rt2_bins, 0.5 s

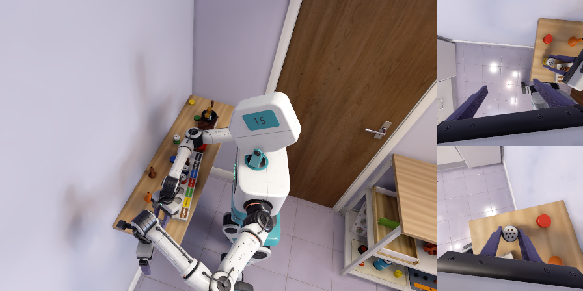R 470 165 42, 19 28 -94, 83 -56 0, 44. L 441 370 235, 0 0 -100, 0 -100 0, 128. Base. Camera 258 752 1335, -2 -65 -76, -99 -7 9

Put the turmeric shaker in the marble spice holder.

0 128 127 140 128 128 128 189 128 128 128 128 128 128 0 128 128 128
